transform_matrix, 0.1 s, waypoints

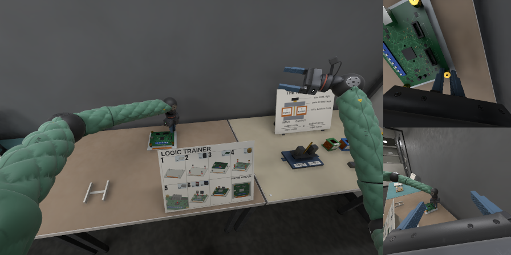R 793 -370 477, 46 89 -7, 87 -43 23, 110. L 909 160 40, 0 0 -100, 89 -46 0, 15. Base. Camera 149 0 766, 74 3 -68, 4 -100 0
right matrix: -0.176 0.870 0.460 0.793 0.168 -0.434 0.885 -0.370 0.970 0.232 -0.070 0.477; gripper: 0.110
left matrix: 0.456 0.890 -0.002 0.909 0.890 -0.456 -0.002 0.160 -0.003 -0.001 -1.000 0.040; gripper: 0.015
base: 0.000 0.000 0.000

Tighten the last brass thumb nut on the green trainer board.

right matrix: -0.176 0.870 0.460 0.793 0.169 -0.434 0.885 -0.369 0.970 0.234 -0.070 0.477
left matrix: 0.969 0.249 -0.004 0.909 0.249 -0.969 0.001 0.159 -0.003 -0.002 -1.000 0.040; gripper: 0.000
